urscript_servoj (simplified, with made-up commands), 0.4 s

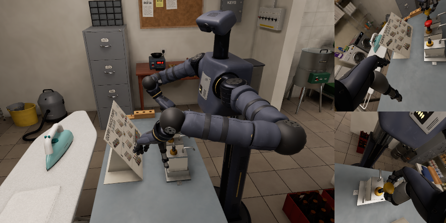R joints 59 34 -66 122 105 -91 -62, 295 -61 217, 1 1 -100, -84 54 0, 29, tips 15 24 124, 24 68 125, 7 69 125, -10 42 56, -22 42 51. L joints 81 93 -73 111 116 -68 -39, 418 381 312, 0 0 -100, -57 82 0, 96, tips 15 12 123, 21 -106 124, 4 -106 125, -13 -107 122, -28 -104 102. Torso joints 781. Base. Camera 465 991 807, -14 -88 -46, -99 16 -2
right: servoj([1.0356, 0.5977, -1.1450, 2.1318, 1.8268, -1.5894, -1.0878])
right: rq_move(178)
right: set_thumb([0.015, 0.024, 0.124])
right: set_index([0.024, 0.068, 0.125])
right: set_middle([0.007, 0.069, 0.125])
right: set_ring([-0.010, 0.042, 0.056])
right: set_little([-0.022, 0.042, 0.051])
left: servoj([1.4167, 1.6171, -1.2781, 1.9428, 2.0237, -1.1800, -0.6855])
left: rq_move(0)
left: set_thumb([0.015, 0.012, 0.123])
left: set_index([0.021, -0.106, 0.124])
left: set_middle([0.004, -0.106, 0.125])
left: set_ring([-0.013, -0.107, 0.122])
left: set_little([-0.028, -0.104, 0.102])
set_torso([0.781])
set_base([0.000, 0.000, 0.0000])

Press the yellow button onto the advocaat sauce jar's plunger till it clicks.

right: servoj([1.0354, 0.5961, -1.1466, 2.1275, 1.8276, -1.5920, -1.0889])
right: rq_move(218)
right: set_thumb([0.017, 0.049, 0.117])
right: set_index([0.022, 0.055, 0.121])
right: set_middle([0.006, 0.057, 0.121])
right: set_ring([-0.010, 0.043, 0.056])
right: set_little([-0.021, 0.041, 0.052])
left: servoj([1.4178, 1.6138, -1.2765, 1.9397, 2.0232, -1.1833, -0.6836])
set_base([0.000, 0.000, 0.0003])
